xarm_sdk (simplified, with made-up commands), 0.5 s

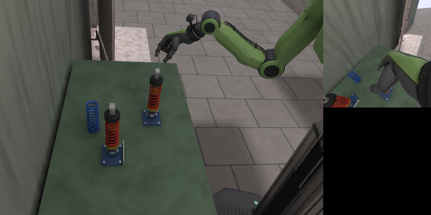R 584 -174 365, 42 50 -76, 59 -79 -19, 33, tips 15 14 124, 15 80 126, 7 44 74, -10 40 66. Base. Camera 499 747 916, 4 -75 -66, -98 -16 11
arm.set_servo_cartesian([584.4, -174.2, 365.2, -165.9, -38.3, 28.0])
arm.set_gripper_position(290)
arm.move_thumb(15.0, 14.1, 124.1)
arm.move_index(15.2, 80.0, 125.6)
arm.move_middle(6.6, 43.7, 73.9)
arm.move_ring(-9.9, 40.1, 65.7)
base.move(0.0, 0.0, 0.0)

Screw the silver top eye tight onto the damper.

arm.set_servo_cartesian([582.2, -173.0, 367.6, -165.9, -38.5, 27.9])
arm.set_gripper_position(291)
arm.move_thumb(15.1, 13.7, 124.5)
arm.move_index(15.2, 80.2, 125.6)
arm.move_middle(6.6, 43.6, 73.3)
arm.move_ring(-9.9, 40.1, 65.8)
base.move(22.6, -0.6, -3.1)
